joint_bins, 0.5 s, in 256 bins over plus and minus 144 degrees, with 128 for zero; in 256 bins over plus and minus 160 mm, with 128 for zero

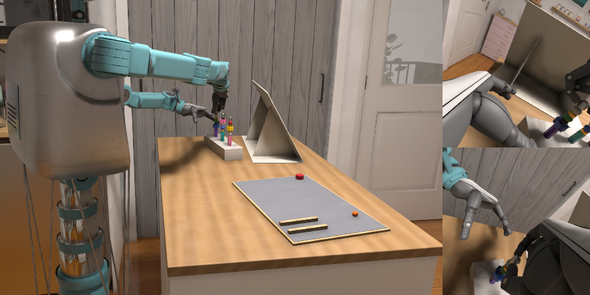R joints 85 -8 -84 35 81 -48 12, 619 99 143, -10 15 -98, 84 55 0, 7, tips 18 30 107, 18 61 108, 6 45 63. L joints 52 14 3 34 77 -68 -6, 635 193 94, -8 -92 -37, -99 4 12, 96, tips 15 12 123, 21 -106 124, 4 -106 125. Torso joints 383. Base. Camera -360 -1256 463, 57 77 -27, 81 -59 2

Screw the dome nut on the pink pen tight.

129 128 128 129 128 127 129 31 127 127 128 127 131 127 128 127 136 125 128 128 133 128 127 130 255 128 128 128 128 128 128 128 128 128 128 128 128 128
